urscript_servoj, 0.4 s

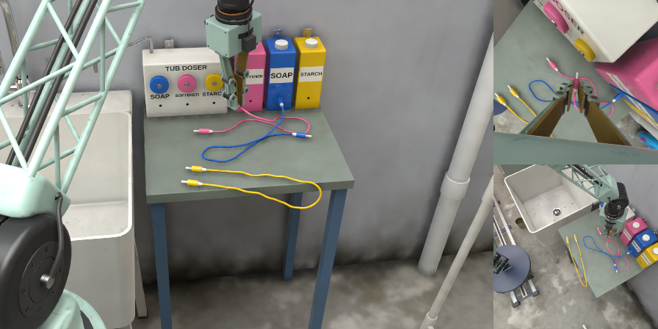R joints -35 54 83 -3 39 -61, 794 519 99, 6 1 -100, 99 13 7, 13. Torso joints 204. Base. Camera -36 -528 926, 51 60 -62, 78 -62 4
servoj([-0.6070, 0.9484, 1.4557, -0.0441, 0.6779, -1.0628])
rq_move(236)
set_torso([0.204])
set_base([0.000, 0.000, 0.0000])

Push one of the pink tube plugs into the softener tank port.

servoj([-0.5699, 1.0111, 1.3301, -0.0266, 0.7862, -0.6718])
rq_move(255)
